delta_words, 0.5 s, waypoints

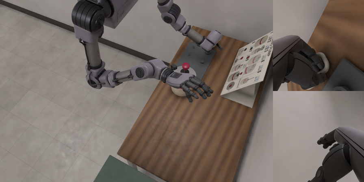R 193 776 444, 58 46 -67, 43 -87 -23, 96, tips 15 -12 123, 26 105 124, 5 106 125, -16 106 122, -40 102 103. L 447 1223 1115, -24 94 23, -71 -1 -71, 8, tips 15 -35 124, 21 -58 125, 5 -57 125, -11 -40 66, -27 -38 60. Base. Camera 1240, -6 85 52, 100 7 0

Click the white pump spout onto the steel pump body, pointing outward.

R right 0 tipaway 0 L right 0 tipaway 0 close 8t502480492i499510496m500509495r500500495l500500495 B500500500
